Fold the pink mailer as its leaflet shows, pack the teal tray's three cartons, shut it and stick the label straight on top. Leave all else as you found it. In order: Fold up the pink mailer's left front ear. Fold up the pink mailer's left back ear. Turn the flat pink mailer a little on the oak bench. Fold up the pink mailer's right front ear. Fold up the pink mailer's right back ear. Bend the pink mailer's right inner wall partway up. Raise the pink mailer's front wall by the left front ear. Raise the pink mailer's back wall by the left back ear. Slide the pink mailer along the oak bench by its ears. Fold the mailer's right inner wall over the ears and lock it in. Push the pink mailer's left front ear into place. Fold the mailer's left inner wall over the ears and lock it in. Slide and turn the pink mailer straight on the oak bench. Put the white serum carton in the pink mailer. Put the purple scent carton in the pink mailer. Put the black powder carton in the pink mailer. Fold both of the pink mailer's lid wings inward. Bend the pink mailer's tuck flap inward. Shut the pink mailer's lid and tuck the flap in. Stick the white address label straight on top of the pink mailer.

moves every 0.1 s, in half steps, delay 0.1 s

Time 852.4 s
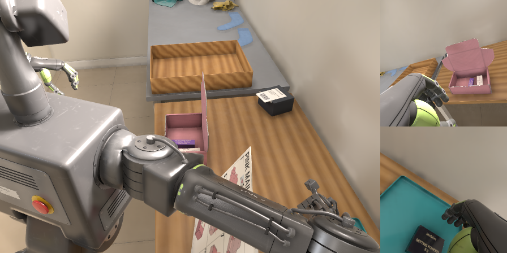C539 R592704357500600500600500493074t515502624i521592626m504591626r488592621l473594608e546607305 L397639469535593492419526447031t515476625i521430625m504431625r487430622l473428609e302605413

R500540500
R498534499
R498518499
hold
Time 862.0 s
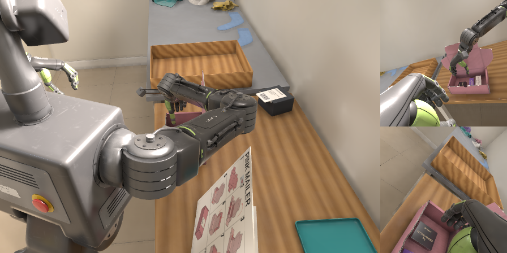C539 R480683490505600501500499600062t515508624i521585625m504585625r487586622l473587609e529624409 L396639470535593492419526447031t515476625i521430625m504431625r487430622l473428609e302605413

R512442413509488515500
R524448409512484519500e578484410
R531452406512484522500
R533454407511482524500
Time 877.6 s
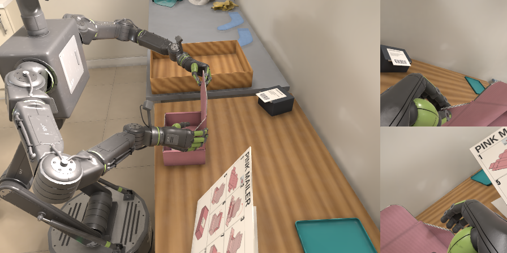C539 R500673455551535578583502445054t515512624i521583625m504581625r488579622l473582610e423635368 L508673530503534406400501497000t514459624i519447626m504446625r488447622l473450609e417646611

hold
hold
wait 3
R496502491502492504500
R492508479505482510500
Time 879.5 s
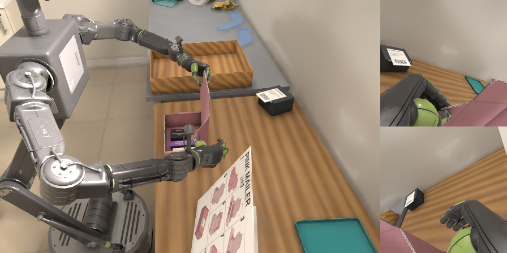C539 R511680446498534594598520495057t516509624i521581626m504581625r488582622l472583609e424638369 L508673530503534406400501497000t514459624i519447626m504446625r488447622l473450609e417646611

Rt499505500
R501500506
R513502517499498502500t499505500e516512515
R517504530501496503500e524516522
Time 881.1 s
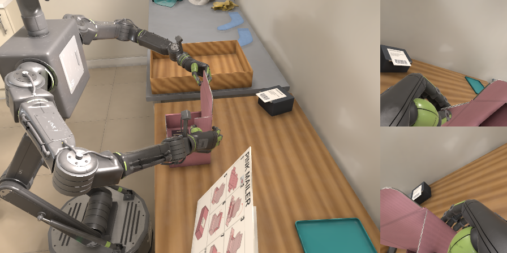C539 R508680463496534594598522496053t514513624i521581626m504582626r487582622l472583609e431636373 L508673530503534406400501497000t514459624i519447626m504447625r488448622l473450609e417646611

R529498521502482497500i500495500m500494500l500496500
R520496517500488496500i500494500m500495500l500496500 Lt503481492m501502499r500502499
R506496513500498496500t501500500i500494500m500495500l500496500
R500496512502502494500i500494500m500495500l500496500
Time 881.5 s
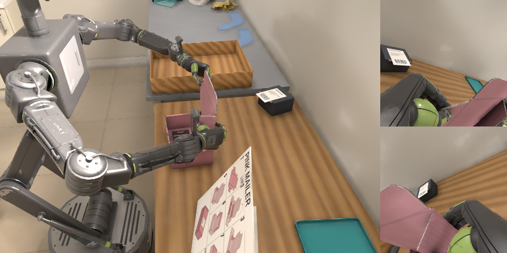C539 R513680467488534593598520506043t514515624i521574626m504574625r488582622l472577609e434642378 L508673530503534406400501497000t515459624i519446626m504446625r488448622l473450609e417646611

R497496512502500494500i500494500m500495500l500496500
R497496512500500493500i500494500m500495500l500496500
R498494511500500493500i500494500m500495500l500496500
R498494511500500493500i500493500m500495500l500495500
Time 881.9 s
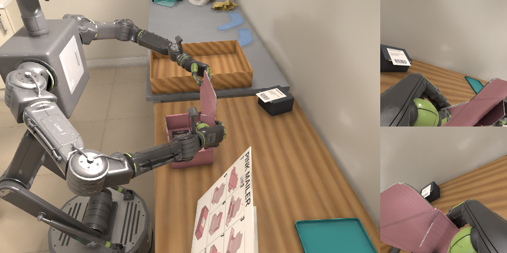C539 R513680469490534593599515505037t514515624i521566626m504568625r488582622l472573609e434643379 L508673530503534406400501497000t515459624i519447626m504446625r488448622l473450609e417646611

R499496509i500493500m500495500l500495500
R500496507500502496500i500499499m500494500l500495500
R498496506502502494500m500494500l500494500
R498498506500500496500m500494500l500494500
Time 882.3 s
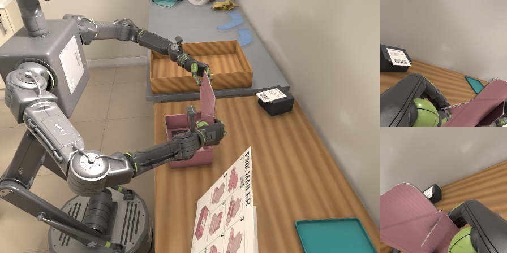C539 R513679471492534594599510505032t514514624i521561625m504562626r488582622l472566609e435644380 L508673530503534406400501497000t515459624i519447626m504446625r487448622l473450609e417646611

R498498506500500496500t502513499i500493499m500498499r500499500l500492500
R498496506500500496500t503529494i499485496m500495497r500497499
R498496506500500496500t504541487i499479492m500492495r500494499l501497499
R500496504500500496500t503533487i499482491m500492495r500494499l502495498
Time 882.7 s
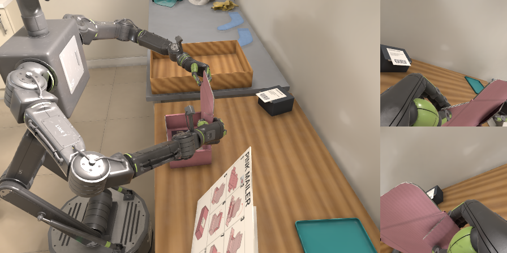C539 R513679472493534594600507505009t516531622i521554624m504557624r488580621l472558610e434646380 L508673530503534406400501498000t515459624i519447626m504446625r487448622l473450609e417646611

R499496502500500496500t502522491i498480491m501490497r500495500l500498499
R499496502500500496500t502524490i497477490m501489497r500495500
R499496502500500496500t502525489i497477489r500496500
Rt502530486i496475488m500488495r500495500
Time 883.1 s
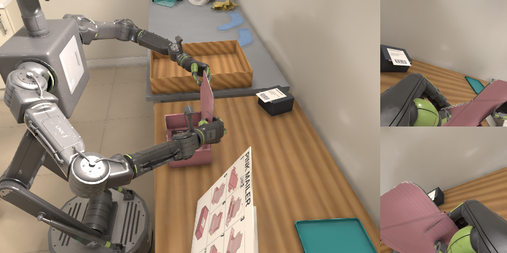C539 R514679473494535594600504505004t516533622i522552624m505553624r488573621l473556608e434647381 L508673530503534406400501497000t514459624i519447626m504446625r487448622l473450609e417646611

Rt502531486i497475488m500488495r500496500
Rr500496499
R495498504t503532485r500496499
hold
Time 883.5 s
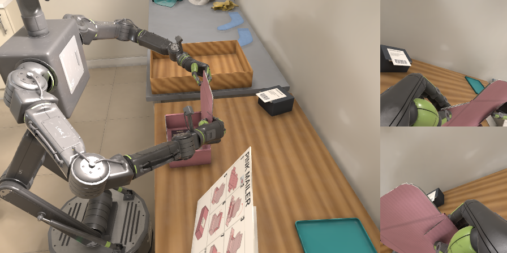C539 R514679473494535594600503505003t515532623i521550625m503551625r488568620l472556608e434648381 L508673530503534406400501497000t514459624i519447626m504446625r487448622l473450609e417646611

hold
Rt503533484m502489494r500498500
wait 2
Rt502533485r500498500
Le499512494
Le495528490
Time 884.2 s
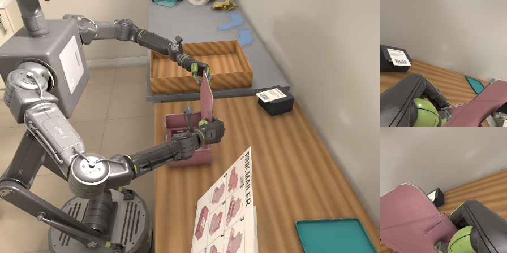C539 R514679473494535594600503505003t515532623i521550625m504551625r488564620l472556608e434648381 L508673530503534406400501497000t514459624i519447626m504446625r487448622l473450609e417646611

Rm501488493r500498500 Le493534489
Le494534487
L497498493e493536484
Rt501533485r500498500 Le491540480
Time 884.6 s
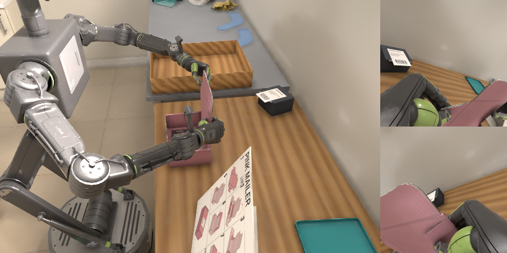C539 R514679473494535594600503505003t515532623i521550625m505551625r488562620l472556608e434648381 L508673531503534406400501497000t514460624i519447626m504446625r487448622l473450609e415652609

Lt504481493i501514495e493544477
Le493548474
Rr500498500 Le490548470
L492498495501486503500t504480492i499511495e481530486
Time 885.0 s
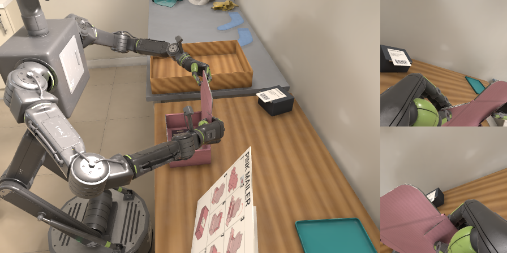C539 R514679473494535594600503505003t515532623i521550625m506551625r488560620l472556608e434648381 L508673531503534406400501497000t515460625i521447626m504446625r487448622l473450609e412661605

L487500494501470503500e474500512
Rr500498500 L483498494501468503500e474490519
L483498494499472502500e478506505
L485498490499472502500e472540480
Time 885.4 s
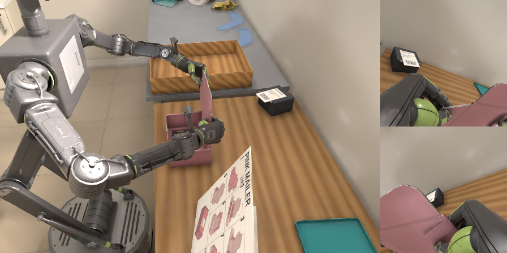C539 R514679473494535594600503505003t515532623i521550625m506551625r488558620l472556608e434648381 L507673530518535408402499481000t515460624i522447626m504446625r487446622l473450609e407663606

Rt501532485m499487492r500498500 L484498488498468503500e465574450
L483498489498462503500
L483496489499460502500
Rr500498500 L481496488502460501500r500506497
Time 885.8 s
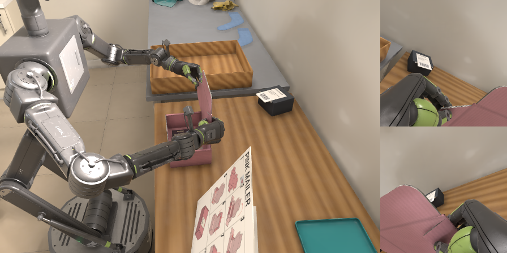C539 R514679473494535594600503505003t515532623i521550625m506551625r488555620l472556608e434648381 L505673530538535415409498458000t515459624i522447626m504445625r487445623l473450609e399675597

L479496484500460500500
L478498482500460500500
Rt501532486r500498499 L477498476500460500500
L475498468499460502500e480540381
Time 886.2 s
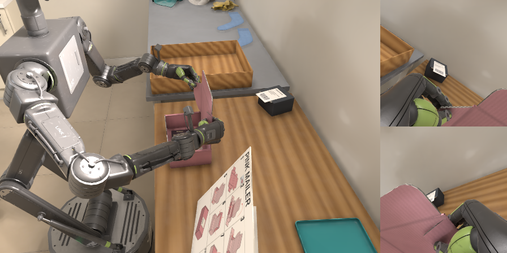C539 R514679472494535594600503505003t515532623i521550625m506551625r488554620l472556608e434648381 L501673528561536430425499434000t515459624i522447626m504445625r486445622l473450609e392691576

L478498453499464502500e494526401
L483498440500470500500e511514422
L498496435498478499500t503482493m500504498r501503499e530506441
L507496443498486499500e535500456
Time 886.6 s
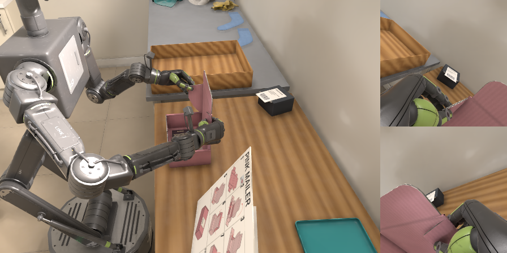C539 R514679472494535594600503505003t515532623i521550625m506551624r488553620l472556608e434648381 L497673520578537449445499416000t516459624i522445626m504446625r487449621l473450609e390697555

L502498478498508499500t500482493e517496511
L494498510497528501500e500490571
L492498528497536501500
L497498531497538501500
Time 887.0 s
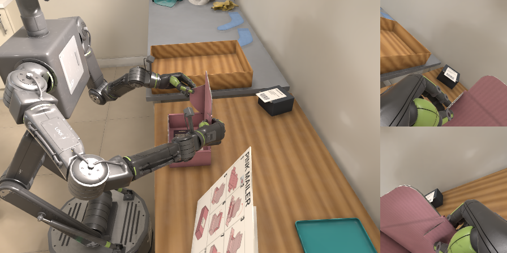C539 R514679471495534594600503504003t515531623i521549625m506550624r488552619l472556608e434647381 L498673517578537449446499416002t517460625i522442627m504444625r487450620l473450609e393696557

L502498530497536501500
Rm499487492 L506496525497532501500t499483493r501502500
L501496513498520499500i498517494r501502499
L499496502
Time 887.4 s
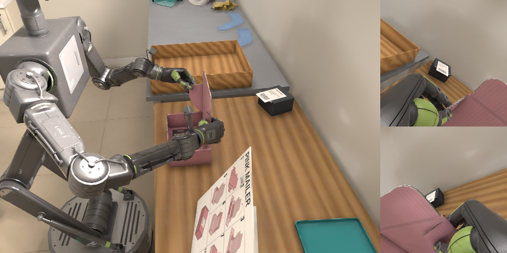C539 R514679473494534594600503505003t515531623i521549625m506550624r488552619l472556608e434648381 L498673524563536432427498431000t516459624i522444626m504445625r487449621l473450609e393690578

hold
Li499515494m500503499
Lt500487495i499511496m500502499r500501500
Lt500496499i500503499m500501500
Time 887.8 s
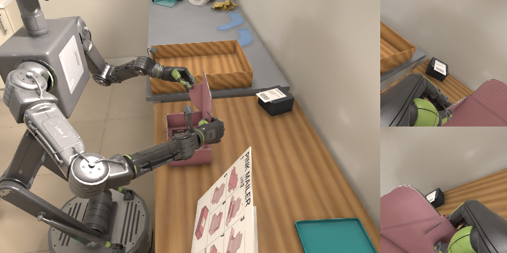C539 R514679473494534594600503505003t515531623i521549625m505550624r488552619l472556608e434648381 L498673524562536430425498433000t516459624i521445627m504446625r488450620l473450609e393689581

Lt500501500i499499500m500499500r500499500l500499500
Lt500503500i500497500m500496500r500496500l500496500
Rm500486491r501499500 Lt500505500i500494500m500494500r500492501l500494500
Lt499518499i500479499m500483500r500484501l499481501
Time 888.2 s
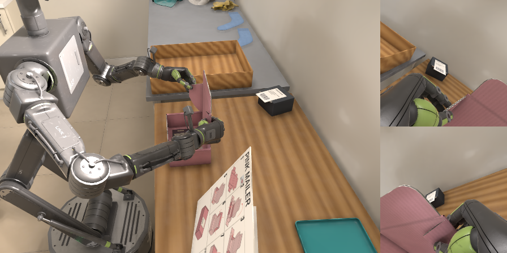C539 R514679473494534594600503505003t515531623i521549625m505550624r488552619l472556608e434648381 L498673524561536430425498434003t516462625i521443627m504444625r488448621l473449609e393689581

Rt500529488i497480489m500487492 Lt499525499i500475497m500479500r500473501l499474501
Rt499521493i498484492m501489494r500500501 L499498502i499479497m500484500
Rm501489493 Lt500511500i500492499m500490500l501487499
Rr500499500 Li500500501l501492499
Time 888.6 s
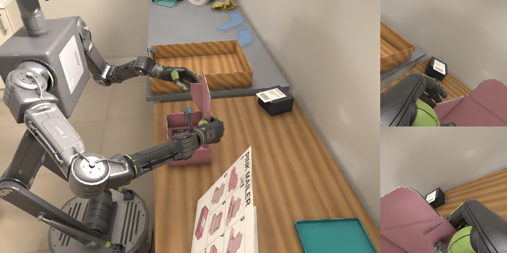C539 R514679473494534594600503505004t514531623i521549625m505550624r488553620l472556608e434648381 L498673524561536429425498434048t515484624i521418624m504423625r488422622l472424610e393688581

hold
hold
Li500501500
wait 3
L496500502499504502500
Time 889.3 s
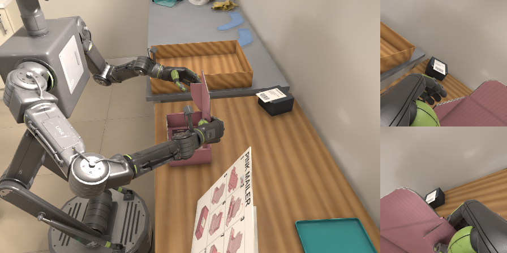C539 R514679473494534594600503505004t514530624i521548625m503550624r488552620l472556608e434648381 L498673524561536429425498434054t515488624i521419625m504419625r488418622l473416610e393688581

L491508514495514504500
L488514526491524506500
L492514531492530509500
L501512532495530508500e515414597
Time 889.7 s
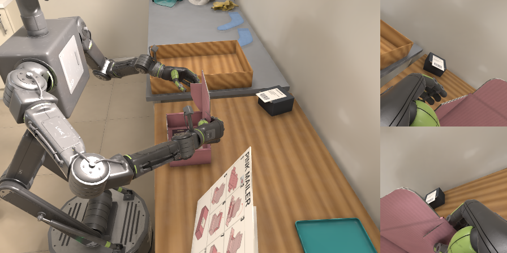C539 R514679473494534594600503505004t514530624i521548625m503550624r488552620l472556608e434648381 L497674526553535423419493442054t515488624i521419625m504419625r488418622l473416610e392683590

L510510530495530508500e529402589
L515510528495530508500e540398575
L524506522497526505500e548410551
L529506511498524503500e556424531
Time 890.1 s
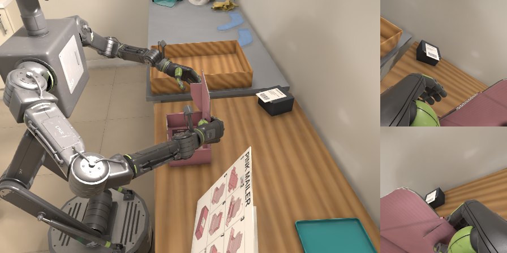C539 R514679473494534594600503505004t514530624i521548625m503550624r488552620l472556608e434648381 L498677532531534411408486462054t515488624i521419625m504419625r488418622l473416610e397663608

Rt499525491i498484492m502489493 L532506509500522504500e556436516
Rt499523492i498485493 L538504507500518504500
L538502500499516502500
Rt499527490i498483491m499488492r500499500 L522500495500512500500
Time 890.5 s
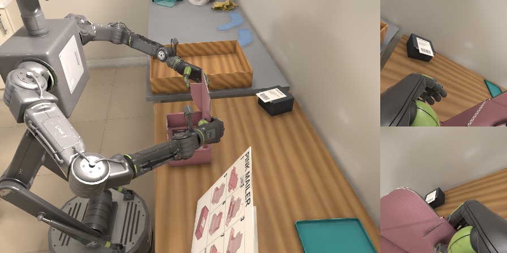C539 R514679473494534594600503505004t514530624i521548625m506550624r488552620l472556608e434648381 L505679535516534407404483477054t515488624i521419625m504419625r488418622l473416610e409650612

R497498501t500531488i497481490m499487492r500498499 L506498494t500498500
Rt501535485i497479489m499486491
Rt501533486i498480489m500487491
Rt499525491i498484492m500489493r500499500
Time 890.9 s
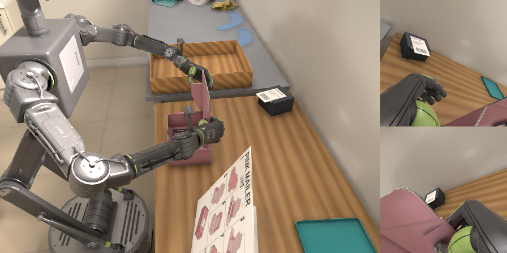C539 R514679473494534594600503505003t514530624i521548625m505549624r488551620l472556608e434648381 L508679534511534407403483483054t515488624i521419625m504419625r488418622l473416610e412652610

Rt499523492i498485492r499500500
L497500493
Rt500528489i498484491m498488492r500499500 L494502475499500497500
Rt500531487i497482491r501498499 L490502460499500494500
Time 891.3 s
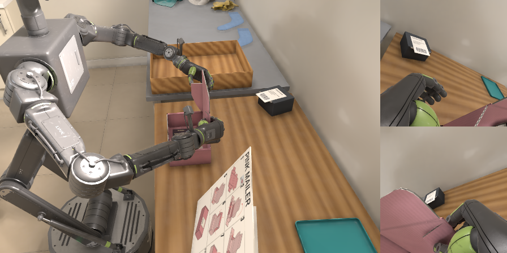C539 R514679473494534594600504505004t514529624i522548624m507549623r487552620l472556608e434648381 L508679534511534407403483482054t515488624i521419625m504419625r488418622l473416610e412652610

Rt501535485i497480489m498487491r501497499 L483500452500500496500
L482498446
Rt501533486r500498499 L489498446
Rt500526491i498485492m500489493r500499500 L497500456
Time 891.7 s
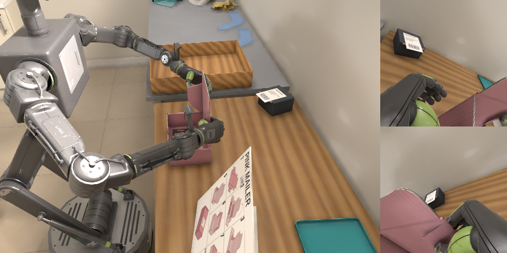C539 R514679473494534594600503505003t514530624i521548625m505549623r488551620l472556608e434648381 L506680524512534407403485483053t515487624i521419625m504419625r488418622l473416610e414654608

Rt501529488i498483491m500488492 L501498477
Rt502533486i498481490m500487492r500498499 L500498493500500500500
Rt502535485i498480489m500487491r501497499 Lt501501500
Ri498479488
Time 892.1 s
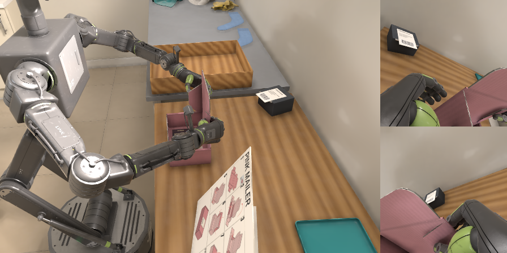C539 R514679473494534594600503505003t514530624i521548625m505549623r488551621l472556608e434648381 L506680518511534406403485483053t514487624i521419625m504419625r488418622l473416610e416657605

Rt502534485 L500498496t501496500i500505500m500505500r500505500l500504500
L501498487500504500500t501495500
L503498481501506498500i500505500m500505500r500505500
L505496482502502497500t500495500i500505500m500505500r500505500l500503500
